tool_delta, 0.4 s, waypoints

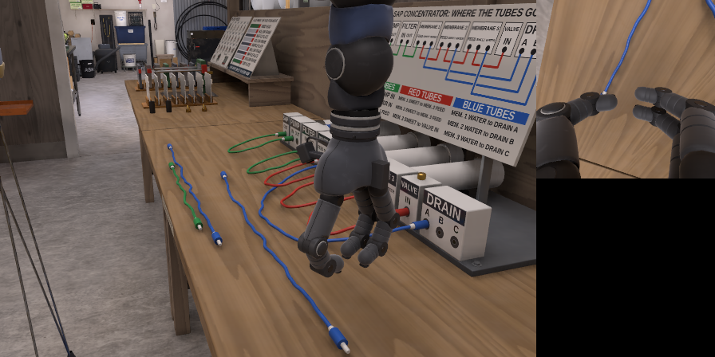R 103 313 563, -1 100 0, 74 0 68, 23, tips 0 -24 158, 15 22 160, -15 22 160. Base. Camera 391, 0 32 95, 100 0 0

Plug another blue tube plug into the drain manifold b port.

R454447511500499522499t500500500i500500500m500500500 B500500500
